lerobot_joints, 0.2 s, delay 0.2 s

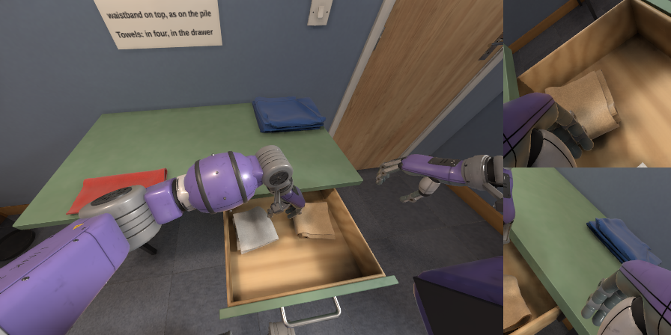R joints -35 65 60 118 -85 49 153, 374 -423 872, 8 3 -100, 90 42 9, 50, tips 15 14 124, 21 79 125, 4 80 126, -12 80 122. L joints 88 5 -80 91 59 -76 -7, 398 -135 762, 0 29 -96, -3 96 29, 50, tips 15 -14 124, 21 -80 125, 4 -80 126, -12 -80 122. Torso joints 370. Base. Head -9 49. Camera 181 -12 1246, 65 -10 -75, -15 -99 0
{"right_j1.pos": -34.9, "right_j2.pos": 64.5, "right_j3.pos": 60.2, "right_j4.pos": 117.9, "right_j5.pos": -85.3, "right_j6.pos": 49.0, "right_j7.pos": 153.4, "right_grip.pos": 52, "right_thumb_x.pos": 14.8, "right_thumb_y.pos": 14.3, "right_thumb_z.pos": 124.5, "right_index_x.pos": 20.7, "right_index_y.pos": 79.1, "right_index_z.pos": 125.3, "right_middle_x.pos": 4.3, "right_middle_y.pos": 79.7, "right_middle_z.pos": 125.6, "right_ring_x.pos": -12.4, "right_ring_y.pos": 79.8, "right_ring_z.pos": 121.6, "left_j1.pos": 87.7, "left_j2.pos": 4.7, "left_j3.pos": -80.2, "left_j4.pos": 90.6, "left_j5.pos": 59.0, "left_j6.pos": -76.1, "left_j7.pos": -7.1, "left_grip.pos": 52, "left_thumb_x.pos": 15.1, "left_thumb_y.pos": -14.2, "left_thumb_z.pos": 124.2, "left_index_x.pos": 21.3, "left_index_y.pos": -79.6, "left_index_z.pos": 125.4, "left_middle_x.pos": 4.1, "left_middle_y.pos": -79.6, "left_middle_z.pos": 125.8, "left_ring_x.pos": -12.4, "left_ring_y.pos": -79.9, "left_ring_z.pos": 121.7, "t1.pos": 369.7, "forward.pos": 0.0, "left.pos": 0.0, "turn_left.pos": 0.0, "pan.pos": -8.7, "tilt.pos": 48.7}

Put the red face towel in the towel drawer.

{"right_j1.pos": -35.0, "right_j2.pos": 64.5, "right_j3.pos": 60.2, "right_j4.pos": 117.9, "right_j5.pos": -85.3, "right_j6.pos": 49.0, "right_j7.pos": 153.5, "right_grip.pos": 52, "right_thumb_x.pos": 14.7, "right_thumb_y.pos": 14.4, "right_thumb_z.pos": 124.5, "right_index_x.pos": 20.7, "right_index_y.pos": 78.9, "right_index_z.pos": 125.3, "right_middle_x.pos": 4.4, "right_middle_y.pos": 79.6, "right_middle_z.pos": 125.7, "right_ring_x.pos": -12.4, "right_ring_y.pos": 80.0, "right_ring_z.pos": 121.7, "left_j1.pos": 87.4, "left_j2.pos": 8.3, "left_j3.pos": -77.4, "left_j4.pos": 96.1, "left_j5.pos": 60.5, "left_j6.pos": -75.1, "left_j7.pos": -6.9, "left_grip.pos": 52, "left_thumb_x.pos": 15.3, "left_thumb_y.pos": -13.8, "left_thumb_z.pos": 124.3, "left_index_x.pos": 21.4, "left_index_y.pos": -79.8, "left_index_z.pos": 125.4, "left_middle_x.pos": 4.0, "left_middle_y.pos": -79.9, "left_middle_z.pos": 125.8, "left_ring_x.pos": -12.1, "left_ring_y.pos": -79.9, "left_ring_z.pos": 121.4, "t1.pos": 369.7, "forward.pos": 0.0, "left.pos": 0.0, "turn_left.pos": 0.0, "pan.pos": -8.7, "tilt.pos": 48.7}
